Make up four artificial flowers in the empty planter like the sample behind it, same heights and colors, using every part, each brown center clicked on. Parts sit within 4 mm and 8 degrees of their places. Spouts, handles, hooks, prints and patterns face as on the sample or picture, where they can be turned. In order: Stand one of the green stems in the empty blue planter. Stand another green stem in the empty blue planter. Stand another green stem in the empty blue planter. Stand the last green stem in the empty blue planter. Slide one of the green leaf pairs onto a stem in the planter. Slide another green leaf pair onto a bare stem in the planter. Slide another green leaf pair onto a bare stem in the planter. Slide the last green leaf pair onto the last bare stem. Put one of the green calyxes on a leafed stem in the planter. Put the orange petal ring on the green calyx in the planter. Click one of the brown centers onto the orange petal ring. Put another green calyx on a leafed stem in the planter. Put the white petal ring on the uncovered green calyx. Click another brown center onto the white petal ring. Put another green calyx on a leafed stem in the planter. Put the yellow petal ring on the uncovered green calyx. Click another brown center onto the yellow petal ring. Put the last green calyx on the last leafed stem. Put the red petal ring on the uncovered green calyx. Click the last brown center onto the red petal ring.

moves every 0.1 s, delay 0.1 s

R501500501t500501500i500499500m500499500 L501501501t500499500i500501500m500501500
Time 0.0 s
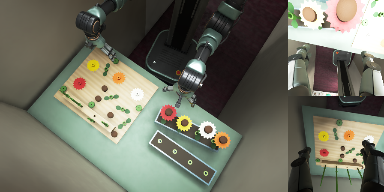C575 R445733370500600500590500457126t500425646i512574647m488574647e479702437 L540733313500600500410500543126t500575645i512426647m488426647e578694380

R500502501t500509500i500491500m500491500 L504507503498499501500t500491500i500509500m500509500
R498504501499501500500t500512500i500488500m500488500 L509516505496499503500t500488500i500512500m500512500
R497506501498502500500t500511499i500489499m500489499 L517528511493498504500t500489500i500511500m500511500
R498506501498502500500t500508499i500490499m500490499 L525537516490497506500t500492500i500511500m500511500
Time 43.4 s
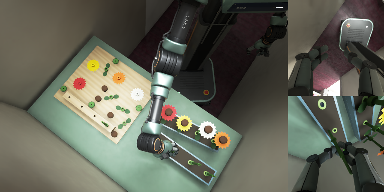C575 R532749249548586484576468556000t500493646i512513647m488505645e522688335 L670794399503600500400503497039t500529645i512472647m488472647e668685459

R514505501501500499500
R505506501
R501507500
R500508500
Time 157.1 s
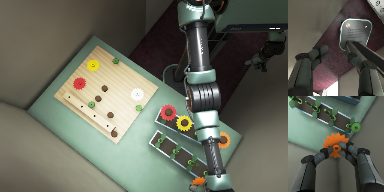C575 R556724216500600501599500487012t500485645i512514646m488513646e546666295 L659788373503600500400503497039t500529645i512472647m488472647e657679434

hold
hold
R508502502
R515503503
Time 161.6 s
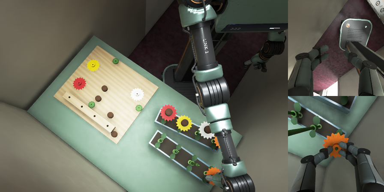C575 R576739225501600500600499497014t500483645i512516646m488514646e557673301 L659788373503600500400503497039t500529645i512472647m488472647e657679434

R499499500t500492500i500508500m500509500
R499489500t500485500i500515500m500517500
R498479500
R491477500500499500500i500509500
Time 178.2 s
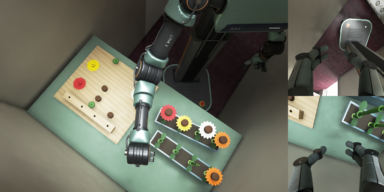C575 R492739249501600497599498483048t500467646i512533647m488532646e503693327 L659788373503600500400503497039t500529645i512472647m488472647e657679434

R461517537500506500500
R461519538500506500500
R463519538500506500500
R464519539500505500500
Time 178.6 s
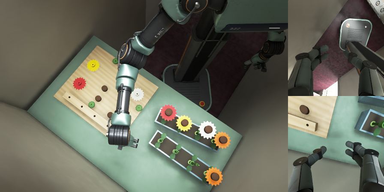C575 R475747265501600497596498474048t500467646i512533647m488532646e487690344 L659788374503600500400503497039t500529645i512472647m488472647e657679434

R465520539500505500500
R465521540500505500500
R465521540500505500500
R464522540500504500500
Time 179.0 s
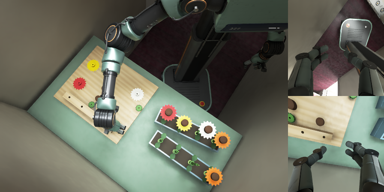C575 R460755282501600497594498467048t500467646i512533647m488532646e475683358 L659788374503600500400503497039t500529645i512472647m488472647e657679434

R465523539500504500500
R466524538500504500500
R465525538500504500500
R464526537500503500500
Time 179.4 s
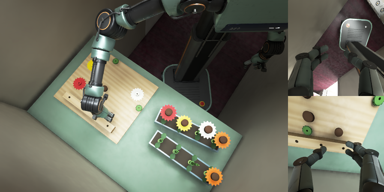C575 R445764298501600497592498461048t500467646i512533647m488532646e468674368 L659788374503600500400503497039t500529645i512472647m488472647e657679434

R464526534500502500500
R465526532500502500500
R472521524500502501500
R480516516
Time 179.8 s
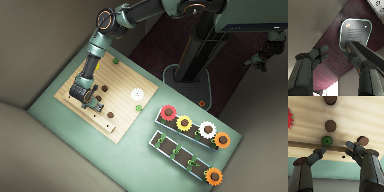C575 R430775312501600496591497458048t500467646i512533647m488532646e469675369 L659788374503600500400503497039t500529645i512472647m488472647e657679434

R489509509500501501500
R495505504
R498503501
hold
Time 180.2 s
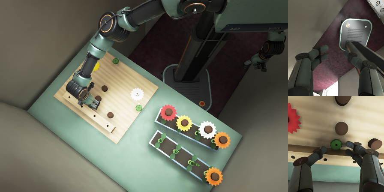C575 R425778316501600496590498457048t500467646i512533647m488532646e470677367 L659788374503600500400503497039t500529645i512472647m488472647e657679434

hold
R500500500
R500501500t500504500i500496500m500496500
R500509500t500505500i500495500m500495500
R500516500t500505500i500495500
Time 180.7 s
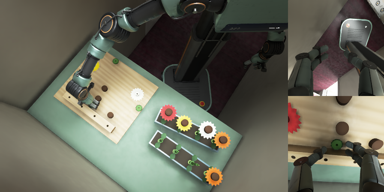C575 R425779316500600496590498457045t500469646i512531647m488531646e471678367 L659788374503600500400503497039t500529645i512472647m488472647e657679434

R501516499t500505500i500495500m500495500
R501511499t500505500i500495500m500495500
Rt500505500i500495500m500495500
R500502500t500505500i500495500m500495500
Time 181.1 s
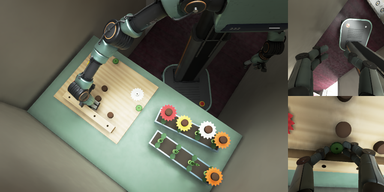C575 R425784315501600496590498457033t500475646i512525647m488525646e474682362 L659788373503600500400503497039t500529645i512472647m488472647e657679434

Rt500505500i500495500m500495500
Rt500505500i500495500m500495500
R501501500t500501500i500495500m500501500
Rt500502499i500498499m500499499
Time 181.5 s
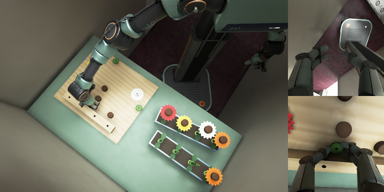C575 R425784315500600496590498457024t500479646i512520647m488521647e474682361 L659788374503600500400503497039t500529645i512472647m488472647e657679434

Rt500506498i500497499m500496499
hold
Rt500505499m500497500
Rm500497499
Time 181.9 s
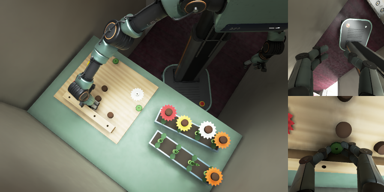C575 R425784316500600496590498457023t500480646i512520647m488521647e474682361 L659788374503600500400503497039t500529645i512472647m488472647e657679434

Ri500496499m500496499
R501501499t500505498
hold
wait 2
R500490500
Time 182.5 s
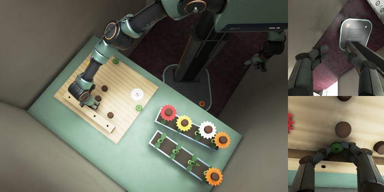C575 R425784315500600496590498457023t500480645i512520647m488520647e474682361 L659788374503600500400503497039t500529645i512472647m488472647e657679434

R502478499
R513471494t500506498i500495498
R528470488
R539472482
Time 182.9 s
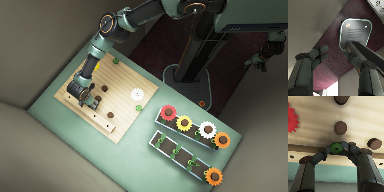C575 R427777314500600496590498457023t500480645i512520647m488520647e470676368 L659788374503600500400503497039t500529645i512472647m488472647e657679434

R545474478m500495498
R547476474
R547477472
R545478471
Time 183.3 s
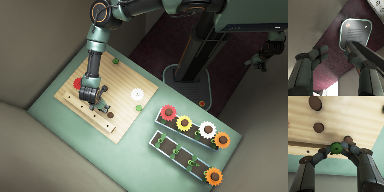C575 R445765306500600496590499457023t500480645i512520646m488520646e464667373 L659788374503600500400503497039t500529645i512472647m488472647e657679434

R545478470
R544480469
R544481467
R543481465
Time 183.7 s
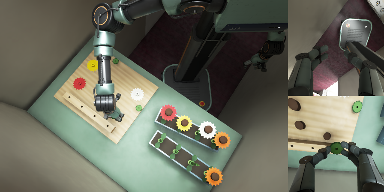C575 R463756294500600496590498457023t500480645i512519646m488520646e467671370 L659788374503600500400503497039t500529645i512472647m488472647e657679434

R542481465
R542481464
R541481464
R540481463
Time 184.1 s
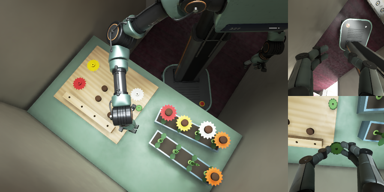C575 R481748279500600496590498456023t500480645i512519646m488520646e479687360 L659788374503600500400503497039t500529645i512472647m488472647e657679434

R540482463
R539482463
R538482462
R538482462
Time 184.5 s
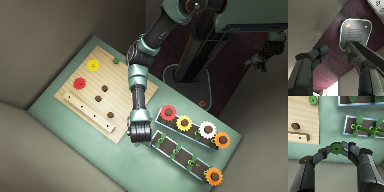C575 R498739263500600496590498456023t500480645i512519646m488520646e497697343 L659788373503600500400503497039t500529645i512472647m488472647e657679434

R538482462
R539482461
R537482462
R538482462
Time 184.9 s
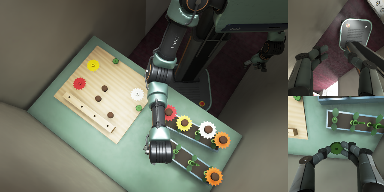C575 R514731247500600496590498456023t500480645i512519646m488520646e516696325 L659788373503600500400503497039t500529645i512472647m488472647e657679434

R537483464
R532486471
R525489478
R513495489
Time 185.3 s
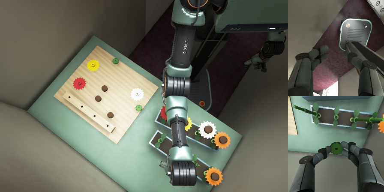C575 R529724232500600497590498457023t500480645i512519646m488520646e530688310 L659788373503600500400503497039t500529645i512472647m488472647e657679434

R504498497
hold
hold
hold
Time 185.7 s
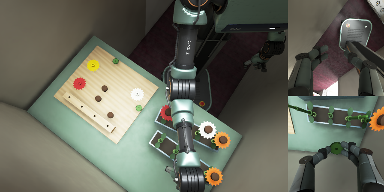C575 R533722229500600496590498457023t500480645i512519646m488520646e533685308 L659788373503600500400503497039t500529645i512472647m488472647e657679434

hold
hold
R499501501
hold
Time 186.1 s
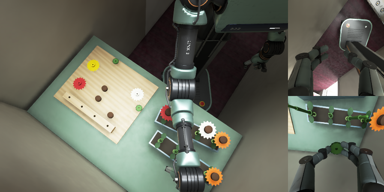C575 R533722229500600496590498457023t500480645i512519646m488520646e533685308 L659788373503600500400503497039t500529645i512472647m488472647e657679434

hold
hold
B496502500
B485507500
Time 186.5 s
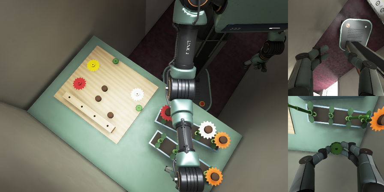C575 R532723229500600496590498457023t500480645i512519646m488520646e533685308 L659788373503600500400503497039t500529645i512472647m488472647e657679434

B471513500
B462517500
B463516500
B475511501
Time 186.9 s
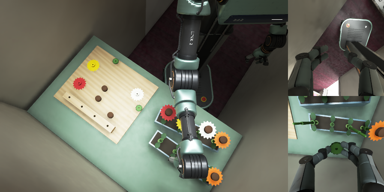C575 R537723241500600496590498457023t500480645i512519646m488520646e537686318 L664788386503600500400503497039t500529645i512472647m488472647e661679444

hold
R496507491
hold
hold
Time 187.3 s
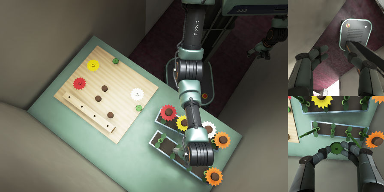C575 R540723245500600496590498457023t500480645i512519646m488520646e540685325 L666788390503600500400503497039t500529645i512472647m488472647e664679451

hold
hold
hold
hold
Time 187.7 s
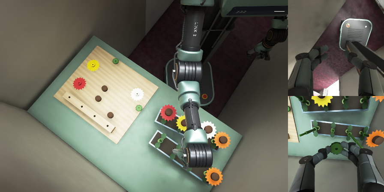C575 R540722246500600496590498457023t500480645i512519646m488520646e540685324 L666788391503600500400503497039t500529645i512472647m488472647e664679450

hold
hold
R503495496
R506489490
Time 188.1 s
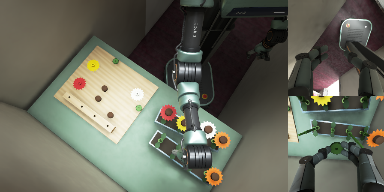C575 R539723245500600496590498457023t500480645i512519646m488520646e540685324 L666788390503600500400503497039t500529645i512472647m488472647e664679451

R512484483
R516485481
R520489484
R521495491
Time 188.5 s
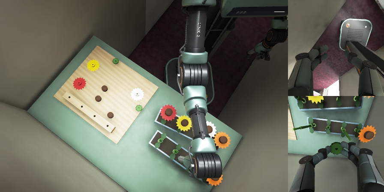C575 R545716238500600496590498457023t500480645i512519646m488520646e543678318 L666788390503600500400503497039t500529645i512472647m488472647e664679451

R517500496
R511502499
R504502500
R501502500
